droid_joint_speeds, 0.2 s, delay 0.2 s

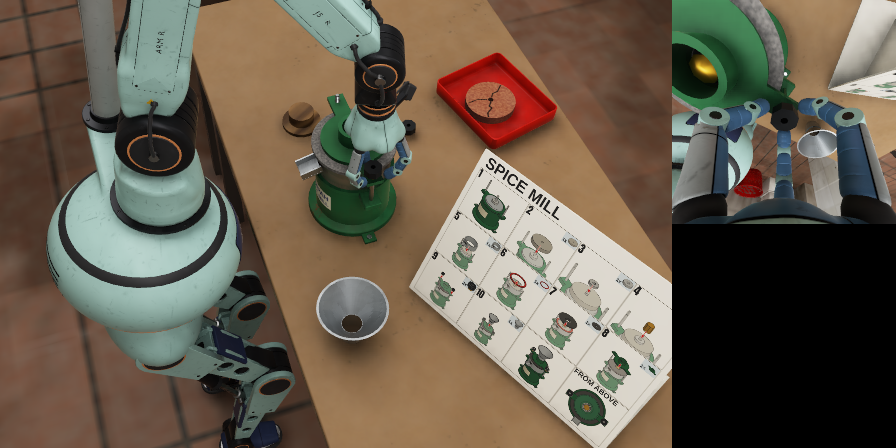R joints 18 0 133 4 39 67, 293 -94 203, 0 0 -100, 4 -100 0, 38, tips 0 -27 146, 24 14 147, -23 13 146. Torso joints 269. Base. Camera -63 -894 1275, 20 54 -82, 94 -34 0

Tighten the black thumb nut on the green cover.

[-0.01, 0.01, -0.01, -0.02, 0.00, -1.99, 0.73, 0.000, 0.000, 0.000, 0.000, 0.000, 0.000, 0.000, 0.000, 0.000, 0.000, 0.000, 0.000, 0.00]
